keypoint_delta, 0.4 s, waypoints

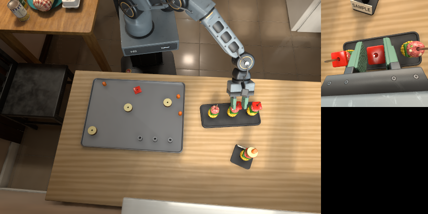R 297 878 333, 4 71 -71, -100 0 -5, 34. Camera 1865, -3 94 35, 100 4 0

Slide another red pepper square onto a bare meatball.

R500515500513500501487501499
